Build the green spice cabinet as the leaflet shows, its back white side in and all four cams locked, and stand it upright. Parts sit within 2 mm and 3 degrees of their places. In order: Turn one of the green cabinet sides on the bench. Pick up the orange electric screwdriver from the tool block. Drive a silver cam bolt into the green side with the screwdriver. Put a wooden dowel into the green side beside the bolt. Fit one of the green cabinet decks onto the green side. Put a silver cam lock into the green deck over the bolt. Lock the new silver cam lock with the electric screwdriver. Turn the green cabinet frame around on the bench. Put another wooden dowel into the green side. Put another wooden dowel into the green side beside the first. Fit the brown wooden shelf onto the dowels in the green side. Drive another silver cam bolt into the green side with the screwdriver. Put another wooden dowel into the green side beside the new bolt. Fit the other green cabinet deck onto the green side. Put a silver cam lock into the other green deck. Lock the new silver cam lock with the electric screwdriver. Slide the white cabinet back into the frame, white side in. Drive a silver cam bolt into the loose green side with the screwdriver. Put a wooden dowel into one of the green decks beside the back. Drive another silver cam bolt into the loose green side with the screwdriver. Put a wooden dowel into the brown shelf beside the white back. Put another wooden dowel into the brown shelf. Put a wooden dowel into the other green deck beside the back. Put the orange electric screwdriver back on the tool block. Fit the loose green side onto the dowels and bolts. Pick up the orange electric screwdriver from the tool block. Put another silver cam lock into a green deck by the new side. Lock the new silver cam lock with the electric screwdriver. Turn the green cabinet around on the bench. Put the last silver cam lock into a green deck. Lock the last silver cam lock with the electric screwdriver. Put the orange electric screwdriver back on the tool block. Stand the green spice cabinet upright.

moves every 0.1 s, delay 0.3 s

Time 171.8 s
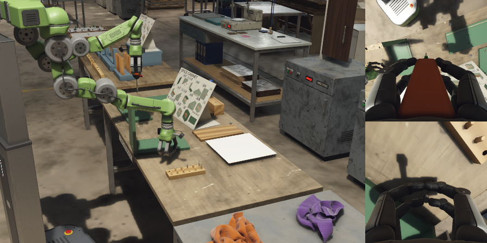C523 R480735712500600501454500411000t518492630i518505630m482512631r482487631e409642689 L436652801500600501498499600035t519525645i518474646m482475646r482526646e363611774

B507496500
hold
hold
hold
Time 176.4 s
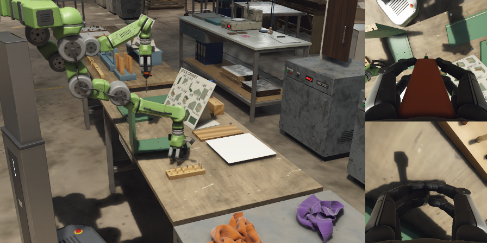C523 R491743712501600500454500411000t518492630i518505630m482512631r482487631e424646690 L447652802500600501498499600035t519525645i518474646m482475646r482526646e377612776

R499499500t500500499i500499499m500497498r500503498
Rt500494500i500507500m500502499r500498499
Rt500487502i500516501m500508500r500493500
Rt500487501i500517501m500510500r500491500
hold
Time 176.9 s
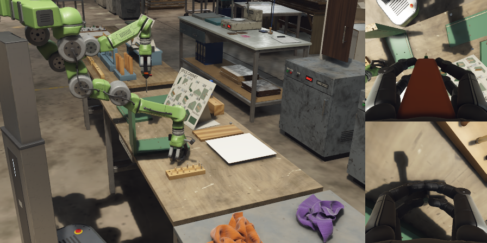C523 R491743712501600500454500411000t518491630i518505630m482512631r482487631e424646691 L447652802500600501498499600035t519525645i518474646m482475646r482526646e377612776

hold
Rm500502500
Rt500501500i500500499
Rt500501500
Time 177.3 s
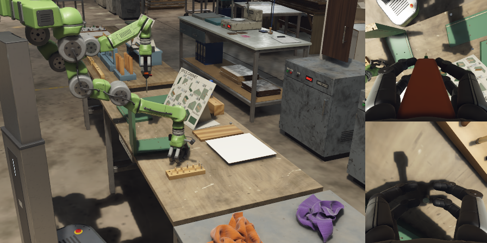C523 R491743712501600500454500411028t518478631i518521631m482521630r482479631e424646691 L447652802500600501498499600035t519525645i518474646m482475646r482526646e377612776

hold
R498497500
R498494500i500500501
R498489500e496502499
R498484500e495502498
R498479500e495499499
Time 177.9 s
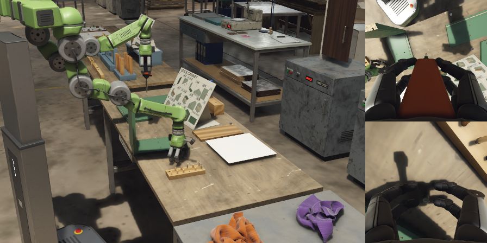C523 R491743712501600500454500411028t518478631i518522630m482522631r482478631e424646690 L447652802500600501498499600035t519525645i518474646m482475646r482526646e377612776

R499474500
R498476500
R498481500
R499488500
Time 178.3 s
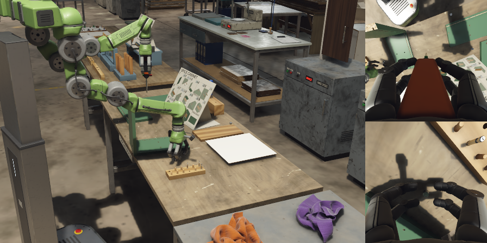C523 R491737712501600500454500411028t518478631i518522631m482522631r482478631e421647690 L447652802500600501498499600035t519525645i518474646m482475646r482526646e377611776

hold
hold
hold
hold
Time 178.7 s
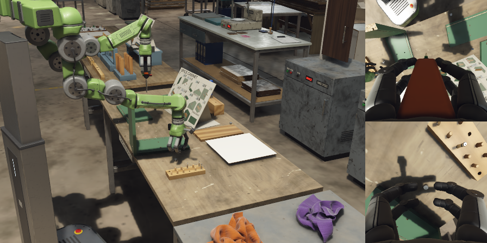C523 R491729712501600500453500411028t518478631i518522631m482522631r482478631e419644689 L447652802500600501498499600035t519525645i518474646m482475646r482526646e377612776

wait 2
R498499500
hold
R498498500
hold
R498499500
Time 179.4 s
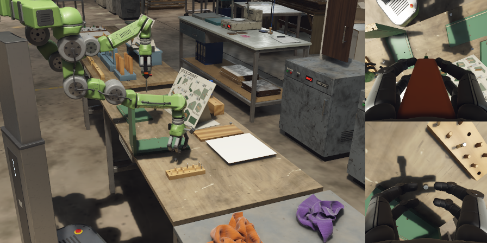C523 R491729712501600500454500411028t518478631i518522631m482522631r482478631e420644689 L447652802500600501498499600035t519525645i518474646m482475646r482526646e377612776

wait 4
R500504499500501500500t500501499i500498499m500498499r500502499
R500509499500502501500t500503499i500494498m500495498r500505498
R500506499t500501500i500498499m500499500r500501500
R499501500t500502499i500496498m500497499r500503499
R498499500t500500501i500502501m500501501r500499501
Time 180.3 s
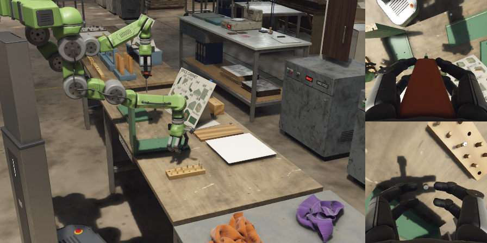C523 R491730712501600500453500412028t518478630i518522631m482522630r482479630e420645689 L447652802500600501498499600035t519525645i518474646m482475646r482526646e377612776

hold
hold
hold
hold
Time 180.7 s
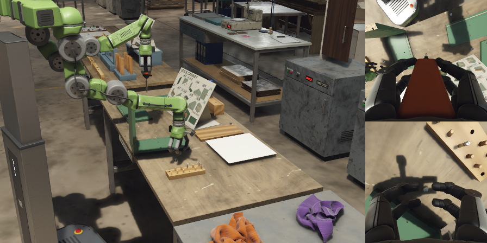C523 R491732712499600500452500412022t518480630i518518629m482519629r482481629e421645689 L447652802500600501498499600035t519525645i518474646m482475646r482526646e377612776

hold
R499504500500499499500
R498510500500498499500
R498515500500498499500
R499519500501497499500
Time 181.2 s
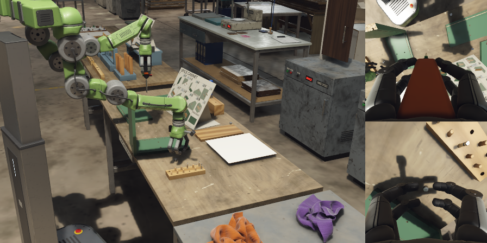C523 R491732712500600500452500412024t518480631i518520631m482520630r482480630e421645689 L447652802500600501498499600035t519525645i518474646m482475646r482526646e377612776

R499517500e505509501
R498513500
R499508500
R498506500
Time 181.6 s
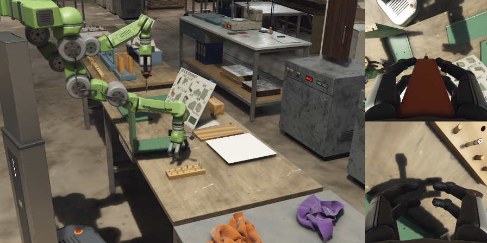C523 R491738712501600500455500411024t518480631i518520631m482520630r482480630e422647690 L447652802500600501498499600035t519525645i518474646m482475646r482526646e377612776

R498503500
hold
hold
hold
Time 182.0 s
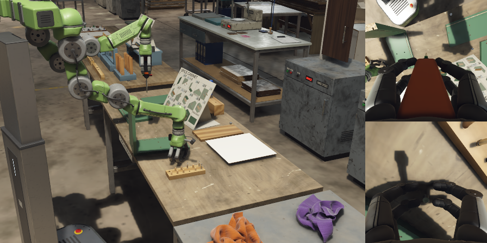C523 R491743712501600501456501410024t518480631i518520631m482520630r482480630e423650690 L447652802500600501498499600035t519525645i518474646m482475646r482526646e377612776

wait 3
R498499499
Rt500503500i500497500m500498500r500502500
Rt500506500i500495500m500495500r500505500
Ri500495500
Rt500504500i500495500m500495500r500505500
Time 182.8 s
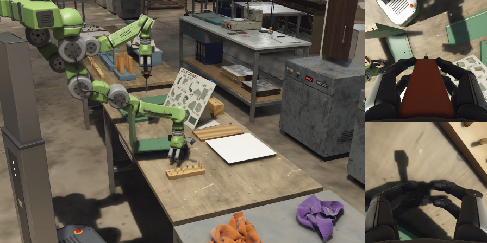C523 R491744712501600501456501410024t518480631i518520631m482520630r482480630e423650690 L447652802500600501498499600035t519525645i518474646m482475646r482526646e377612776

Rt500503500i500495500m500495500r500505500
Ri500495500m500495500r500505500
Rt500503500i500495500m500495500r500505500
Rt500504500i500495500m500501500r500499500
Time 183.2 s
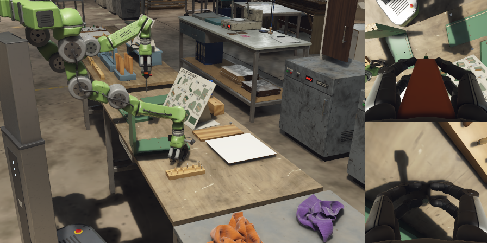C523 R491744712501600501456501410014t518486631i518515631m482515630r482485630e423650690 L447652802500600501498499600035t519525645i518474646m482475646r482526646e377612776

Rt500504500i500495500m500501500
Rt500504500i500495500
Rt500504500i500496500
Rt500502500i500499500m500499500r500501500
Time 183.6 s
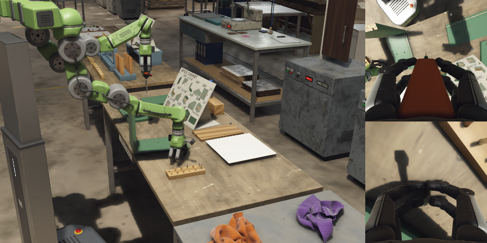C523 R491743712501600501456501410004t518489631i518509631m482513631r482487631e423650690 L447652802500600501498499600035t519525645i518474646m482475646r482526646e377612776

Rt500501498i500497497m500496498r500504498
Ri500497497
Rt500502498i500496497m500495498r500504498
Rt500502499i500496499
hold
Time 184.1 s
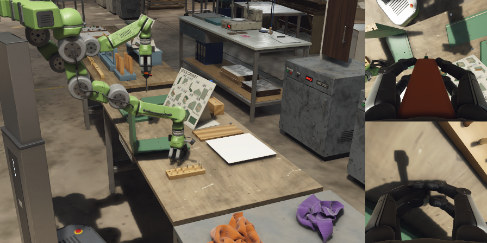C523 R491744712501600501456501410000t518493631i518506630m482513631r482487630e423650690 L447652802500600501498499600035t519525645i518474646m482475646r482526646e377612776

Rr500504499
hold
Ri500497498
R498495499
R498489499
R499480500
R499473500t500501499
R498475500i500498498
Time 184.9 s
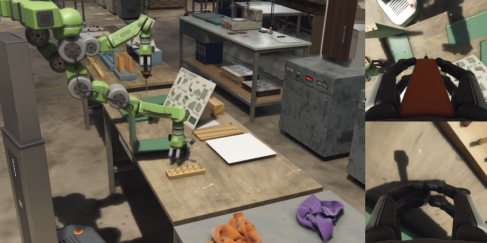C523 R491743711501600501456501410000t518492631i518505630m482512631r482488631e422650690 L447652802500600501498499600035t519525645i518474646m482475646r482526646e377612776

R498481500
R499489500
hold
hold
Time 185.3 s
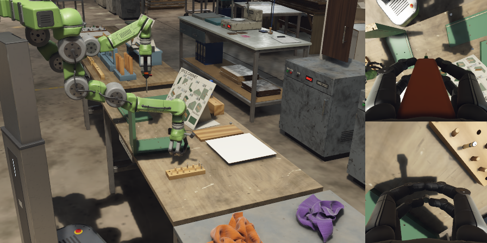C523 R491734711501600501456501410000t518492631i518505630m482512631r482488631e420647689 L447652802500600501498499600035t519525645i518474646m482475646r482526646e377612776

hold
hold
hold
hold
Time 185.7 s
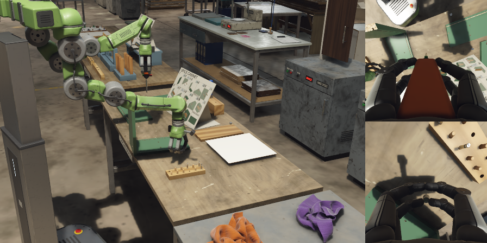C523 R491731711501600501456501410000t518492630i518505630m482512631r482488631e420647689 L447652802500600501498499600035t519525645i518474646m482475646r482526646e377612776

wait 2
B497502500
B488507500
B476514501
B464521501
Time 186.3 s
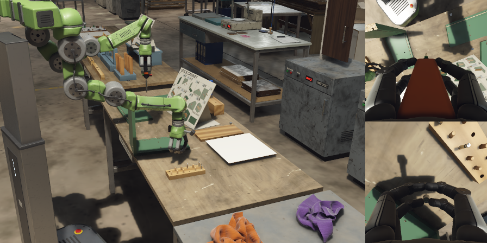C523 R491731711501600501456501410000t518492630i518505630m482512631r482488631e420647689 L447652802500600501498499600035t519525645i518474646m482475646r482526646e377612776

R492493499500500499500 B456526501
B451529502
R496498500 B450529502
B453527501
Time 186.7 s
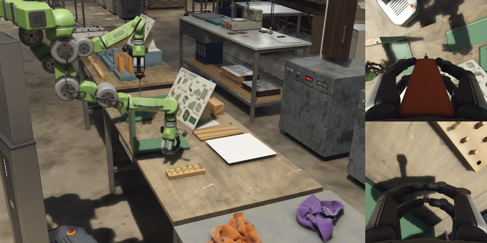C523 R479732710500600501456501410000t518492630i518505630m482512631r482488631e408647687 L434652801500600500498500600035t519525645i518474646m482475646r482526646e365612774

B460523501
B469518501
B481511501
B493504500
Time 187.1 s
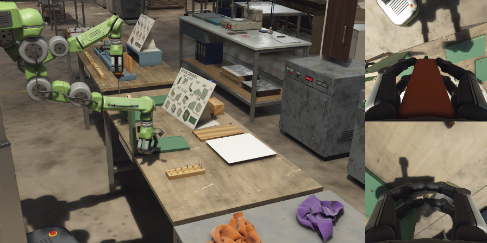C523 R452730707501600500456501410000t518492630i518505630m482512631r482488631e384647684 L406651798501600501497499600035t519525645i518474646m482475646r482526646e341612771

hold
hold
Lt499468485i501543478m501543477r501458479
hold
